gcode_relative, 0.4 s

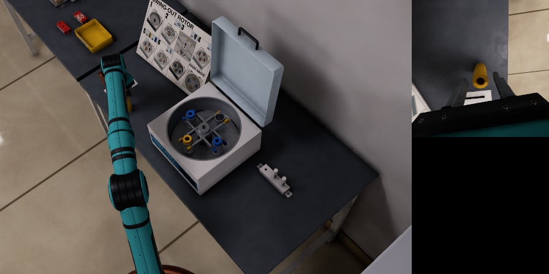R -38 888 80, 0 0 -100, -76 -64 0, 56. Base. Camera 286 -316 1709, 0 51 -86, 99 -9 -5

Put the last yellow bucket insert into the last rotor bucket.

G91 G1 X0.2 Y-0.4 Z0.6 A0.0 B0.0 C0.0 S1.0
